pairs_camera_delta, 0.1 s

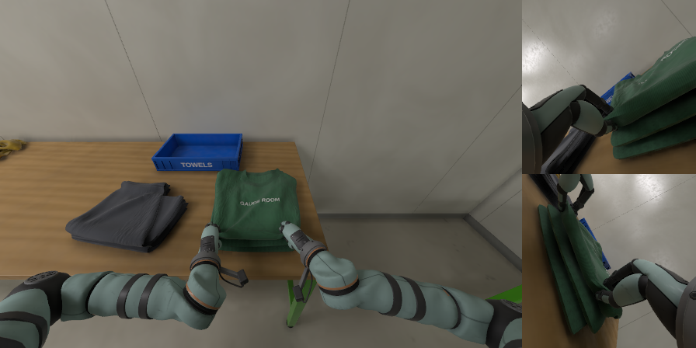R 74 176 521, -8 25 97, -52 -84 17, 1, tips 18 31 105, 19 47 106, 6 42 105. L -128 178 518, -4 23 97, 23 95 -22, 2, tips 7 -30 104, 17 -43 105, 2 -47 106. Base. Head 0 28. Camera 526, 0 -78 -63

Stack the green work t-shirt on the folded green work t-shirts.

R: position x=+0 y=+6 z=-3 rotation rx=+0.3 ry=-0.1 rz=-0.5 grip=-1 thumb thumb_x=-1 thumb_y=+31 thumb_z=-16 index index_x=-3 index_y=-21 index_z=-11 middle middle_x=-3 middle_y=-8 middle_z=-5 | L: position x=+0 y=+5 z=-3 rotation rx=+0.0 ry=+0.0 rz=-0.1 grip=-2 thumb thumb_x=+10 thumb_y=-31 thumb_z=-15 index index_x=-2 index_y=+18 index_z=-10 middle middle_x=+1 middle_y=+11 middle_z=-6 | base forward=+0 left=+0 turn_left=+0.0
